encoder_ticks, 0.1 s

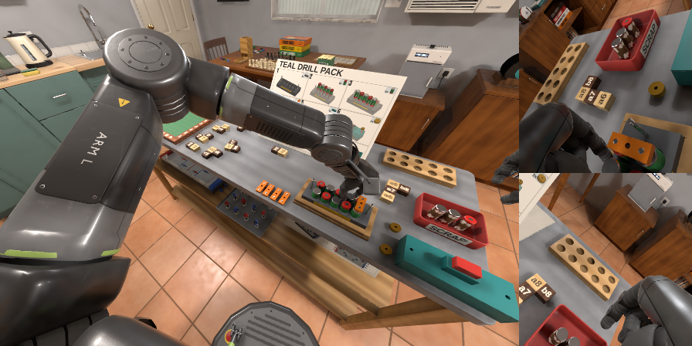R joints 96 72 -61 119 73 -94 53, 458 -336 151, 0 0 -100, 98 -17 0, 21, tips 15 21 124, 15 73 126, 7 43 74, -10 40 66, -21 39 60. L joints 121 10 -115 98 90 -35 35, 466 -110 27, 0 0 -100, -54 84 0, 10, tips 15 -29 124, 15 -64 125, 7 -45 62, -10 -43 56, -22 -42 51. Torso joints 213. Base. Head 18 40. Camera 133 24 418, 64 24 -73, 31 -95 -4
3145,2867,1356,3406,2880,983,2647,21,15,21,124,15,73,126,7,43,74,-10,40,66,-21,39,60,3423,2159,737,3160,3077,1654,2450,10,15,-29,124,15,-64,125,7,-45,62,-10,-43,56,-22,-42,51,213,0,0,2048,2253,2504

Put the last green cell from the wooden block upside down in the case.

3146,2867,1356,3407,2880,982,2647,21,15,21,124,15,73,126,6,44,74,-10,40,65,-21,39,60,3423,2159,736,3161,3075,1655,2451,15,15,-26,124,15,-67,125,7,-45,62,-11,-42,56,-22,-42,51,213,0,0,2048,2253,2504
